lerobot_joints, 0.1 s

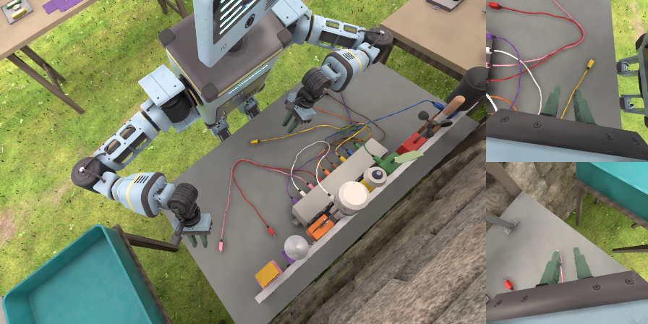R joints 115 86 -91 128 60 -84 82, 443 -468 138, 38 -31 -87, -63 -78 0, 26. L joints 98 41 -73 138 88 -73 -8, 309 47 135, -10 -49 -87, -98 20 0, 26. Torso joints 414. Base. Camera 681 -303 972, -40 14 -90, 61 78 -16
{"right_j1.pos": 115.4, "right_j2.pos": 86.4, "right_j3.pos": -91.0, "right_j4.pos": 127.5, "right_j5.pos": 59.8, "right_j6.pos": -84.3, "right_j7.pos": 81.7, "right_grip.pos": 23, "left_j1.pos": 97.6, "left_j2.pos": 41.2, "left_j3.pos": -73.4, "left_j4.pos": 137.9, "left_j5.pos": 87.7, "left_j6.pos": -73.5, "left_j7.pos": -7.6, "left_grip.pos": 23, "t1.pos": 414.0, "forward.pos": 0.0, "left.pos": 0.0, "turn_left.pos": 0.0}

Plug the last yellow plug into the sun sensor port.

{"right_j1.pos": 115.4, "right_j2.pos": 86.5, "right_j3.pos": -90.9, "right_j4.pos": 127.6, "right_j5.pos": 59.8, "right_j6.pos": -84.3, "right_j7.pos": 81.6, "right_grip.pos": 23, "left_j1.pos": 96.6, "left_j2.pos": 31.9, "left_j3.pos": -79.0, "left_j4.pos": 138.1, "left_j5.pos": 83.3, "left_j6.pos": -72.9, "left_j7.pos": -8.0, "left_grip.pos": 23, "t1.pos": 413.7, "forward.pos": 0.0, "left.pos": 0.0, "turn_left.pos": 0.0}
